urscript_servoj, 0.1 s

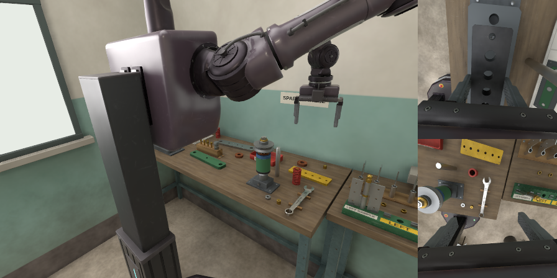R joints 137 54 -132 115 -77 22 -51, 438 -272 317, -1 0 -100, 26 -97 0, 110. L joints 93 76 -126 58 -61 17 -14, 388 654 105, -1 1 -100, 100 0 -1, 56. Torso joints 870. Base. Camera -301 -509 561, 64 67 -37, 70 -71 -8
servoj([2.3843, 0.9341, -2.3120, 2.0030, -1.3395, 0.3894, -0.8899]) # right
rq_move(0) # right
servoj([1.6222, 1.3257, -2.1984, 1.0180, -1.0697, 0.2937, -0.2357]) # left
rq_move(125) # left
set_torso([0.870])
set_base([0.000, 0.000, 0.0000])

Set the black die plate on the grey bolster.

servoj([2.3871, 0.9387, -2.3120, 2.0086, -1.3408, 0.3875, -0.8884]) # right
servoj([1.6148, 1.3169, -2.1929, 1.0174, -1.0652, 0.2932, -0.2261]) # left
rq_move(149) # left
set_base([0.000, 0.000, 0.0006])
